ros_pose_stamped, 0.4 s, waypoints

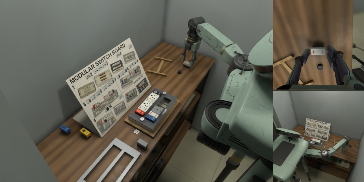R 557 -548 848, 0 0 -100, -98 21 0, 55. Base. Camera 235 497 1566, 41 -60 -69, -82 -57 1
pose: {position: {x: 0.5567, y: -0.5478, z: 0.8480}, orientation: {x: 0.629, y: -0.777, z: 0.000, w: 0.001}}
gripper: {position: 0.0548}
base: {forward: 0.0000, left: 0.0000, turn_left: 0.000}

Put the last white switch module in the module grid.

pose: {position: {x: 0.5567, y: -0.5478, z: 0.8479}, orientation: {x: 0.632, y: -0.775, z: 0.000, w: 0.001}}
gripper: {position: 0.0319}
